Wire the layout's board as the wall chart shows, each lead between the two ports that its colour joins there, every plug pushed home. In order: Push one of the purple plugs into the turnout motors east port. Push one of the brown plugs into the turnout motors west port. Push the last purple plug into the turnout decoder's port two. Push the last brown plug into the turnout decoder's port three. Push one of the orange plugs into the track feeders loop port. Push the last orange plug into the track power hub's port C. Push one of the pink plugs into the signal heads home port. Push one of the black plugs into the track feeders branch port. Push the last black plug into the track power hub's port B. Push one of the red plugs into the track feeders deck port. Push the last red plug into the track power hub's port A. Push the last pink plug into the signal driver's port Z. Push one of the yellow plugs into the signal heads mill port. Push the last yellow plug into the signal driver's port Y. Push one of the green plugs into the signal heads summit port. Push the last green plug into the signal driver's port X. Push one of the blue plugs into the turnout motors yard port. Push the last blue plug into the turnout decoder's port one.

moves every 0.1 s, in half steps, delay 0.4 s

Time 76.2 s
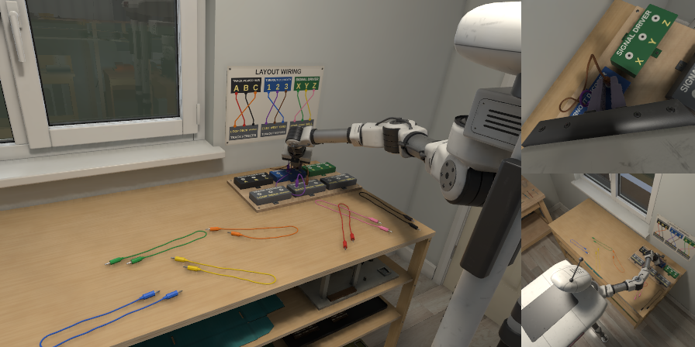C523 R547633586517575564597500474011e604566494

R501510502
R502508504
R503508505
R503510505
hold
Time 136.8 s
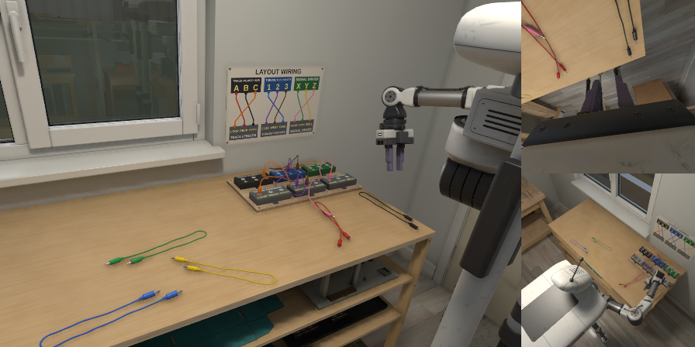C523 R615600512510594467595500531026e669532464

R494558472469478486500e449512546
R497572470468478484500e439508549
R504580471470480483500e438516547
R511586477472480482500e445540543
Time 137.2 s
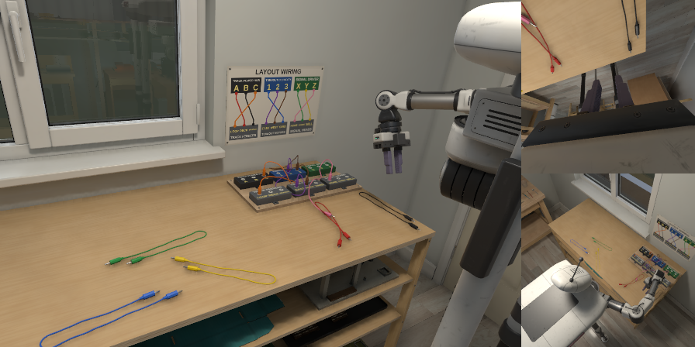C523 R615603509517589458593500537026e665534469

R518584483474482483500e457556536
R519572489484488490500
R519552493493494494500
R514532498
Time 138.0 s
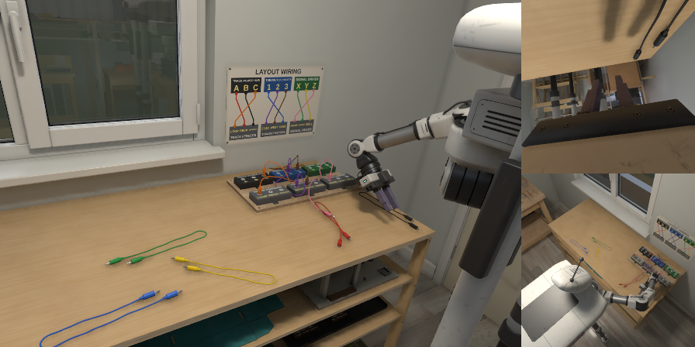C523 R618631501544564437581500558026e648547484

R520502500500502500500
R542506500500504500500
R565514503500508500500
R574522503502510499500e536504479
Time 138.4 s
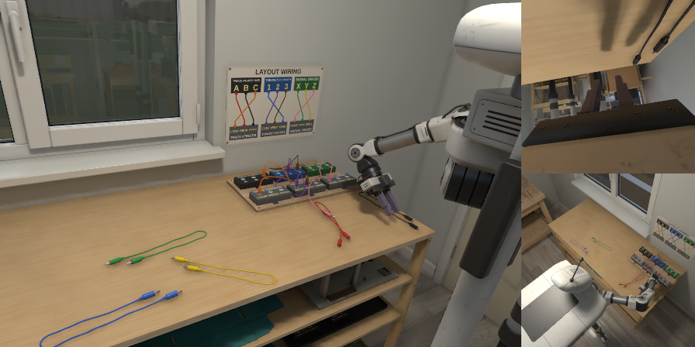C523 R619634501545564438581500558026e648549484

R570532503500512500500e533514480
R556540502500512500500e521520488
R536542501
R521536501
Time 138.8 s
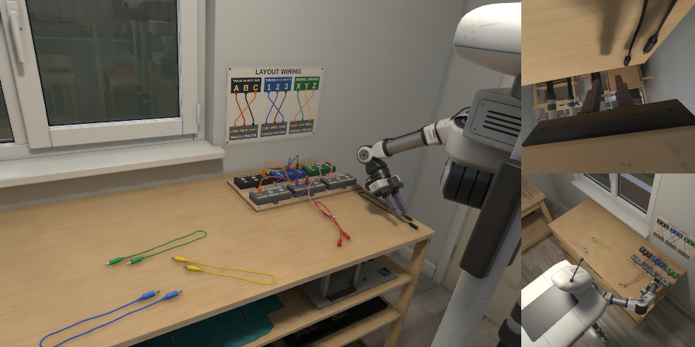C523 R628636501542564436583500555026e652549481

R506526499
R503516501
hold
R500510500501500502500
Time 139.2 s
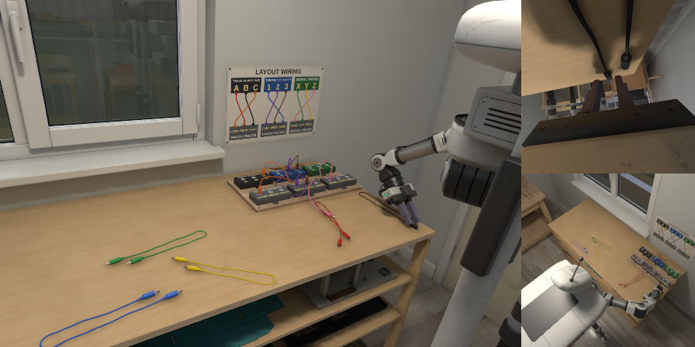C523 R639643501538564433587500550026e657553479

hold
hold
R500506500
R500502500501500502474
hold
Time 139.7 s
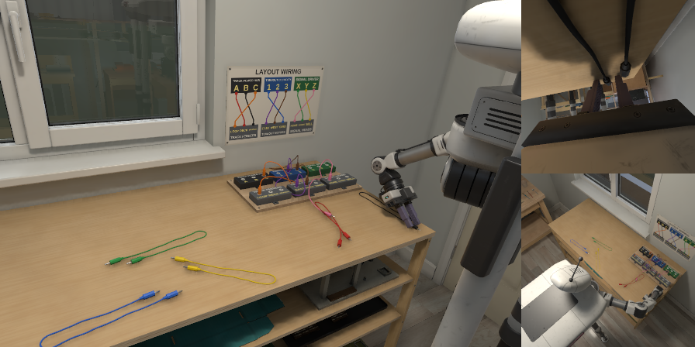C523 R639645501538564433587500550026e656555479

hold
hold
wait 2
R497500499
R497492499
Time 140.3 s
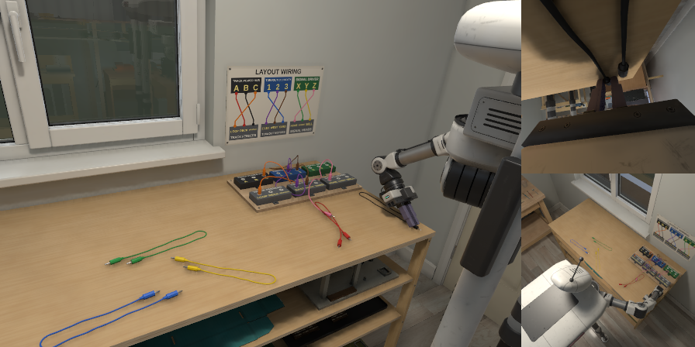C523 R640645502538564433587500550011e657555479

R496480497503500501500
R489456492506504504500
R481440487512510507500e531446472
R470434479520516510500e538434462
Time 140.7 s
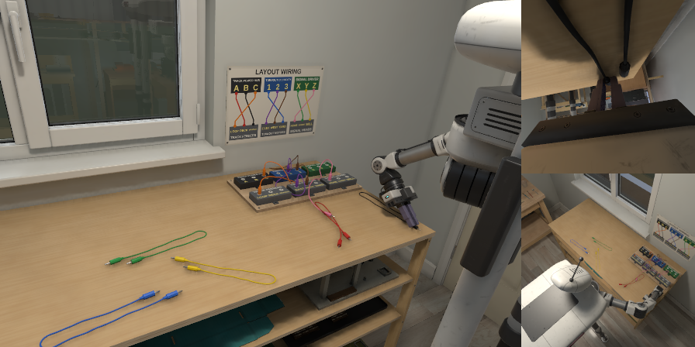C523 R639645501538564433587500550011e657555479

R459438475526522512500
R448442474530524512500
R437446474530524512500
R427450477532522512500e527446454
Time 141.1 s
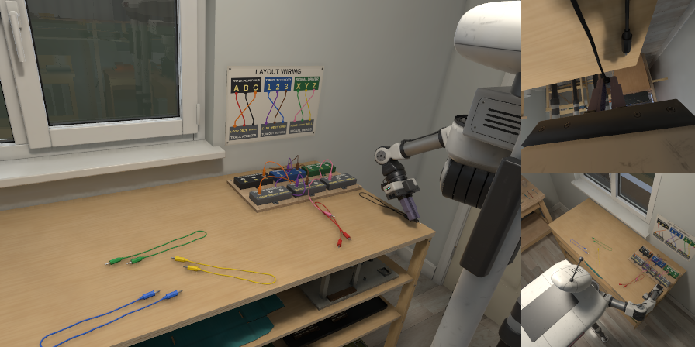C523 R636636500533570436589500546011e661548476

R418454481532524512500e522466463
R413456488533524509500e521486470
R406460493533524509500
R402464502532522507500e498496501
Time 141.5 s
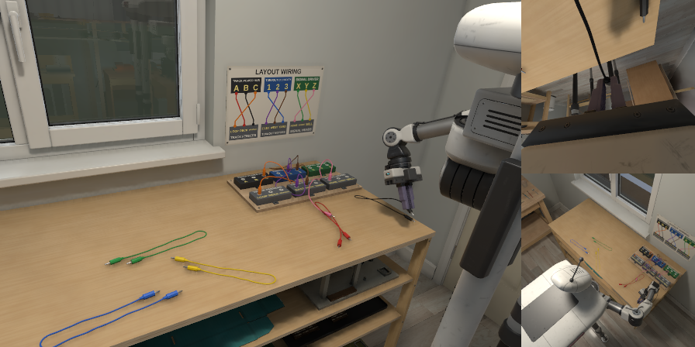C523 R625624494518584449595499532011e669536466

R396468509533522504500e488502517
R390472521535522504500
R389476528535522504500e457502545
R388480535534522502500e444506555
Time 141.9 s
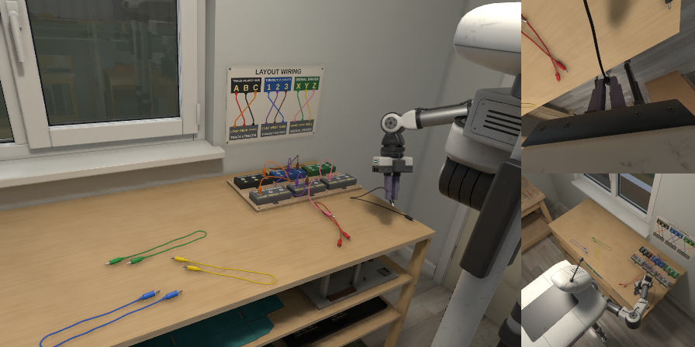C523 R607615492505595469599499516011e672530460

R390484543533524500500
R391488551532522498500
R394492556534522497500e406508564
R396500562533522495500e399516563
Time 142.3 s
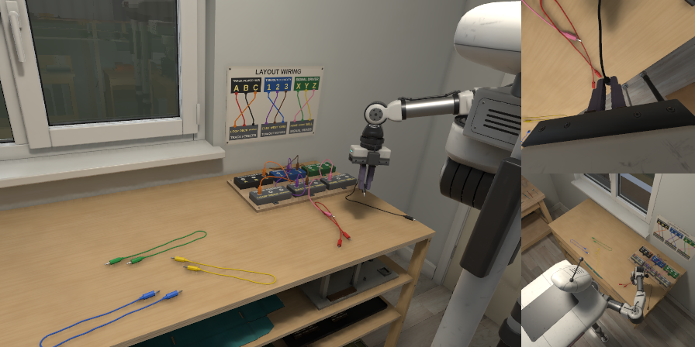C523 R585610496501600492600499500011e667530466

R399504567533522495500
R403508572534522493500
R410514573533522491500
R418522574532522489500e372506529
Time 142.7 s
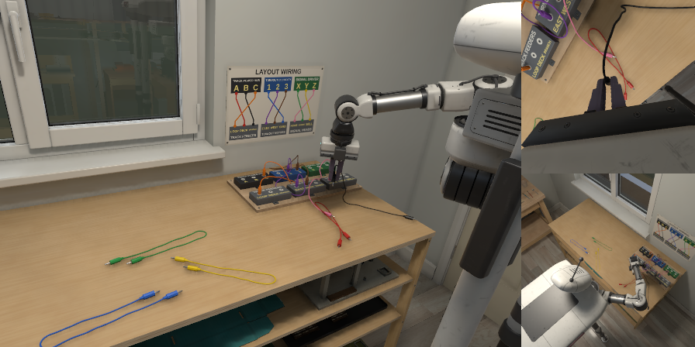C523 R563607507503599515599500484011e650530478

R424530573534522488500
R435536568533522487500
R448544560531522486500
R464546546525518488500
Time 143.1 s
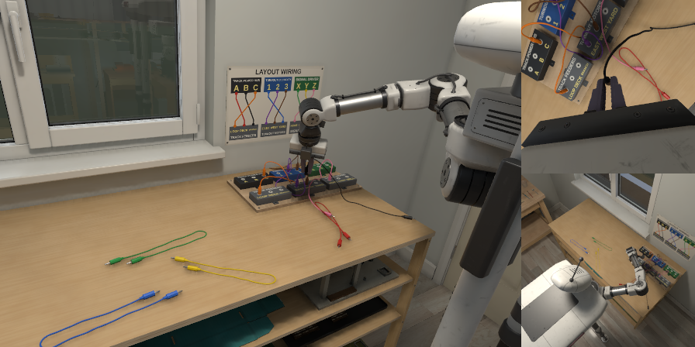C523 R543610521512593535595500468011e626532488

R475546532519512489500e428532498
R488540521512508492500
R493536512
R499524507
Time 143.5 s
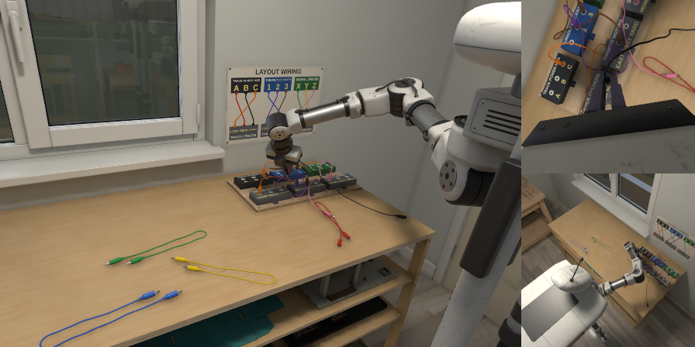C523 R530617534527582551589500454011e601537492

R501514502
R500506500
hold
hold
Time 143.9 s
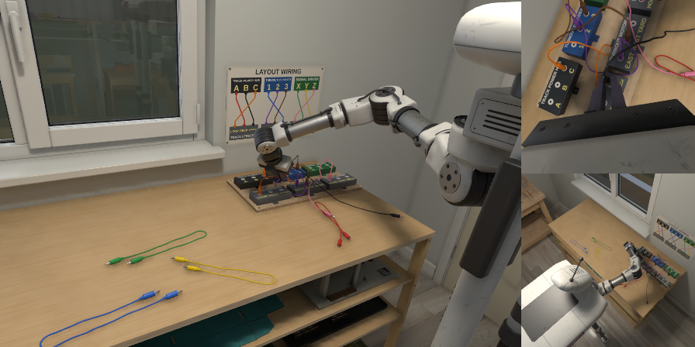C523 R527625538532577555586500450011e590543492

hold
hold
R502506499502500499500
R503514501
R503518501504500498500
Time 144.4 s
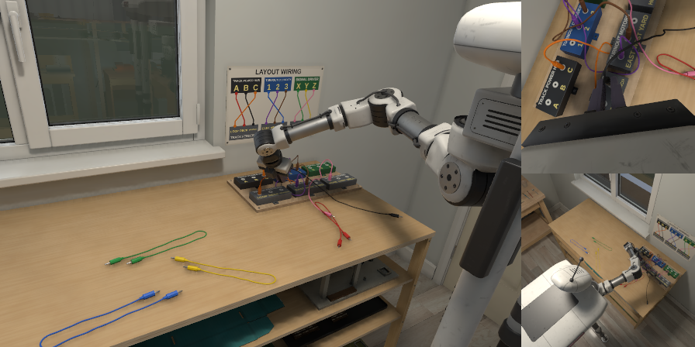C523 R527626538532577555587500450011e590545492

R501518502
R500516500
R500512500
R500508500
R500508500
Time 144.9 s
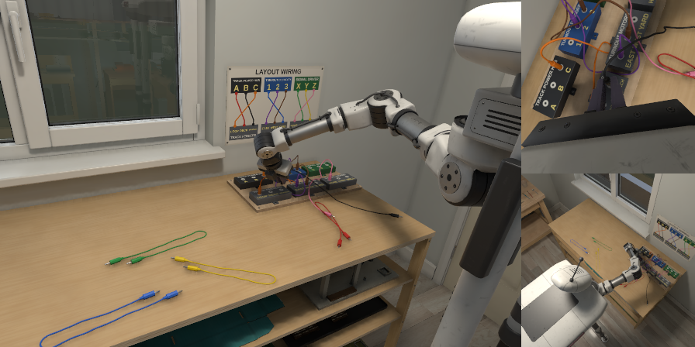C523 R528628538533576557587500450011e589546492

hold
hold
hold
R502508499
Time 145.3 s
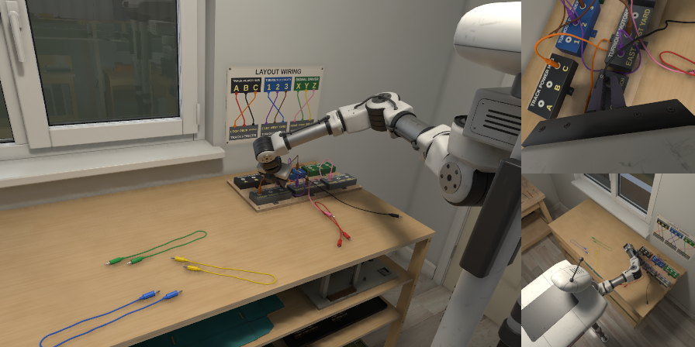C523 R528631538533575557587500450011e589548492

R503512501
R503518501e496506500
R503522501e496508500
R503522501e496508500
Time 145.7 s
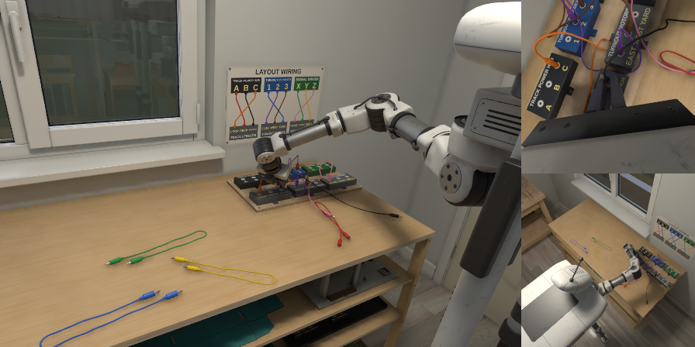C523 R527631538533575557587500450011e588548492

R504526503498500501500
R504526503
hold
R502508499
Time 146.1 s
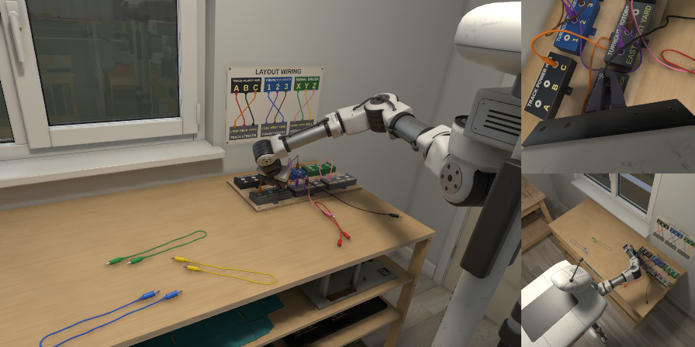C523 R527633538533575558587500450011e588549492

R502500499
R502498499
R502496499
hold
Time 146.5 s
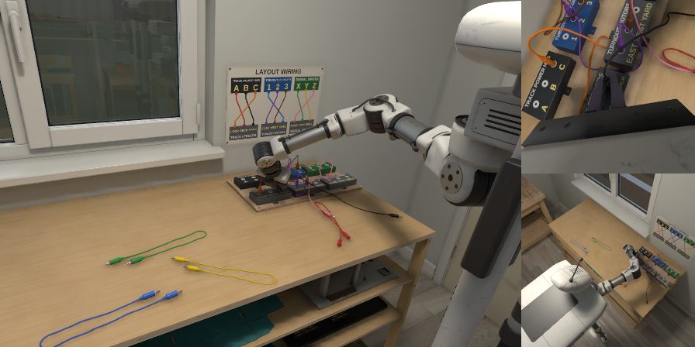C523 R527634538533574558587501450011e587550492

hold
R502498499500500500510
R502500499
hold
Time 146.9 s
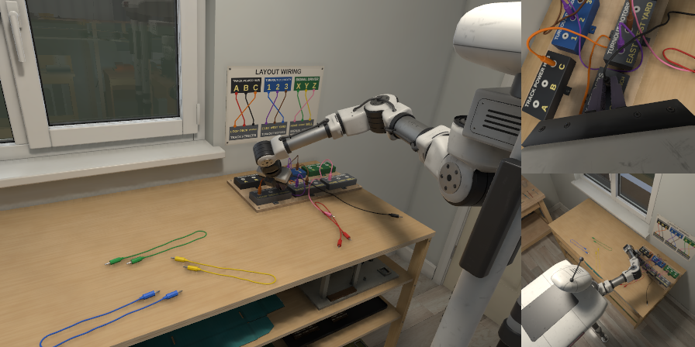C523 R528634538532575557587501450011e588549492

R499498498
R495490494
R491476485
R483456468
R479438455498498501500e495456494
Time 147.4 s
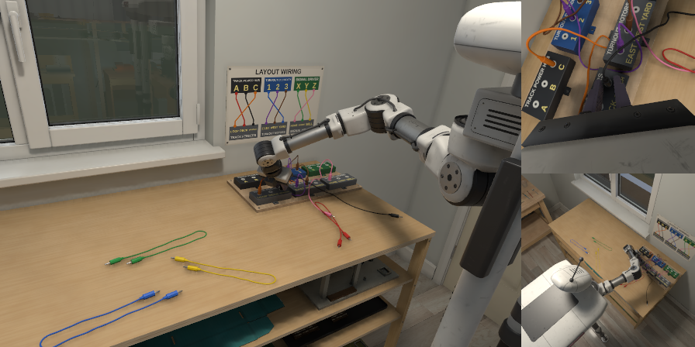C523 R528634538532575557587501450021e589549492

R483430450493490503500
R498432453486482507500
R519446465480474509500
R536460479477470508500
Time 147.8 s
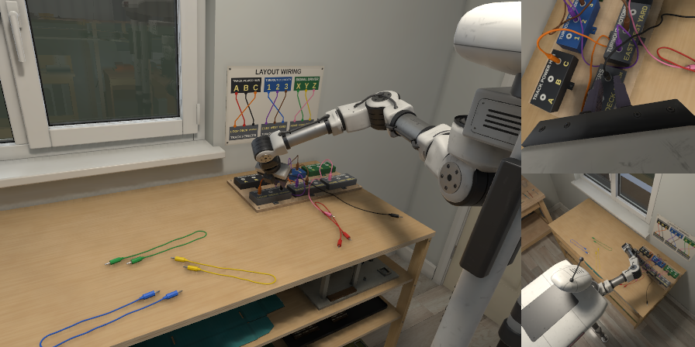C523 R525628533532576557587501450021e588547492

R551476491475470507500e605472497
R556486498473470508500e605480493
R559494503472468506500
R561498507474468506500
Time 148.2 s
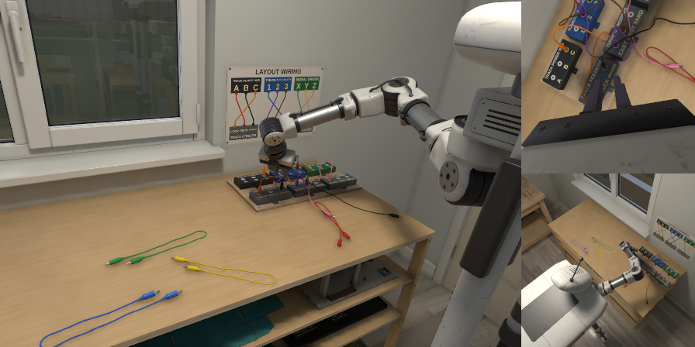C523 R526615525520583553593501463021e596537491

R560502510473468504500
R559502512474470501500
R559502512473470499500e561510485
R560502510473468499500
